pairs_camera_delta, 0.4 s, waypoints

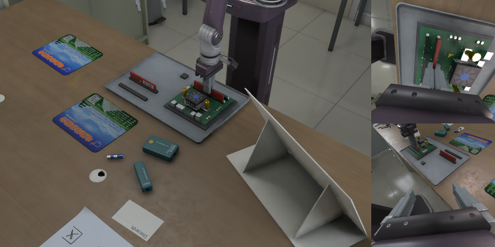R -138 -470 1705, 21 97 -15, -96 18 -21, 94. L 81 -125 1496, 0 72 69, -65 53 -55, 5. Base. Camera 1002, 0 -72 -69

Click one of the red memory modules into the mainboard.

R: position x=+0 y=+0 z=+0 | L: position x=-1 y=+1 z=+1 rotation rx=+0.0 ry=-0.1 rz=+0.1 grip=-5 | base forward=+1 left=+1 turn_left=-0.1
